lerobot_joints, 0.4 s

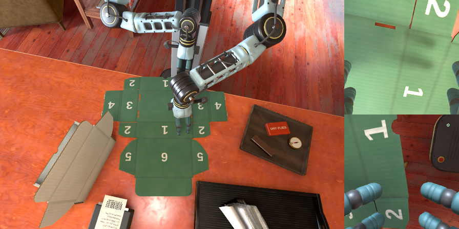R joints 37 14 -79 114 29 -104 -99, 313 28 62, 19 1 -98, -98 -8 -19, 36, tips 19 -26 111, 19 26 111, -19 26 111, -19 -26 111. L joints 65 11 -75 61 64 -86 -110, 547 59 72, -1 0 -100, 92 39 -1, 112, tips 19 66 131, 19 -66 131, -19 -66 131, -19 66 131. Torso joints 847. Base. Camera 826 76 744, -38 -7 -92, -22 98 2
{"right_j1.pos": 37.4, "right_j2.pos": 13.7, "right_j3.pos": -78.9, "right_j4.pos": 114.2, "right_j5.pos": 29.2, "right_j6.pos": -103.6, "right_j7.pos": -98.8, "right_grip.pos": 32, "right_thumb_x.pos": 18.6, "right_thumb_y.pos": -26.1, "right_thumb_z.pos": 110.9, "right_index_x.pos": 18.6, "right_index_y.pos": 26.3, "right_index_z.pos": 111.3, "right_middle_x.pos": -18.6, "right_middle_y.pos": 26.2, "right_middle_z.pos": 111.3, "right_ring_x.pos": -18.6, "right_ring_y.pos": -26.3, "right_ring_z.pos": 111.3, "left_j1.pos": 65.2, "left_j2.pos": 11.2, "left_j3.pos": -75.3, "left_j4.pos": 60.6, "left_j5.pos": 64.5, "left_j6.pos": -86.3, "left_j7.pos": -109.7, "left_grip.pos": 100, "left_thumb_x.pos": 18.6, "left_thumb_y.pos": 66.1, "left_thumb_z.pos": 131.0, "left_index_x.pos": 18.6, "left_index_y.pos": -66.1, "left_index_z.pos": 131.0, "left_middle_x.pos": -18.6, "left_middle_y.pos": -66.0, "left_middle_z.pos": 131.1, "left_ring_x.pos": -18.6, "left_ring_y.pos": 66.1, "left_ring_z.pos": 131.0, "t1.pos": 847.4, "forward.pos": 0.0, "left.pos": 0.0, "turn_left.pos": 0.0}

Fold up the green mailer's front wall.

{"right_j1.pos": 35.9, "right_j2.pos": 5.8, "right_j3.pos": -83.0, "right_j4.pos": 105.9, "right_j5.pos": 24.7, "right_j6.pos": -101.4, "right_j7.pos": -94.5, "right_grip.pos": 26, "right_thumb_x.pos": 18.6, "right_thumb_y.pos": -24.2, "right_thumb_z.pos": 109.7, "right_index_x.pos": 18.6, "right_index_y.pos": 24.0, "right_index_z.pos": 109.4, "right_middle_x.pos": -18.6, "right_middle_y.pos": 24.0, "right_middle_z.pos": 109.4, "right_ring_x.pos": -18.6, "right_ring_y.pos": -24.0, "right_ring_z.pos": 109.4, "left_j1.pos": 63.0, "left_j2.pos": 3.0, "left_j3.pos": -77.2, "left_j4.pos": 42.7, "left_j5.pos": 63.3, "left_j6.pos": -77.6, "left_j7.pos": -127.5, "left_grip.pos": 100, "left_thumb_x.pos": 18.6, "left_thumb_y.pos": 66.1, "left_thumb_z.pos": 131.1, "left_index_x.pos": 18.6, "left_index_y.pos": -66.2, "left_index_z.pos": 131.0, "left_middle_x.pos": -18.6, "left_middle_y.pos": -66.2, "left_middle_z.pos": 131.0, "left_ring_x.pos": -18.6, "left_ring_y.pos": 66.1, "left_ring_z.pos": 131.0, "t1.pos": 847.5, "forward.pos": 0.0, "left.pos": 0.0, "turn_left.pos": 0.0}
